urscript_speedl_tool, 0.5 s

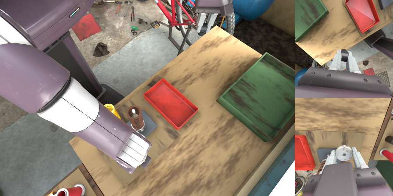R -53 574 47, -2 100 1, -58 -1 -81, 52. L 180 424 461, -1 100 0, -100 -1 7, 20. Base. Camera 721, -3 91 41, 100 4 0

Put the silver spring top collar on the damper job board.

speedl(in_tool([0.010, 0.011, 0.193, 0.00, 0.00, 0.00]), a=5) # right
rq_move(141) # right
speedl(in_tool([0.000, 0.000, 0.000, 0.00, 0.00, 0.00]), a=5) # left
rq_move(254) # left
set_base([0.000, 0.000, 0.000])
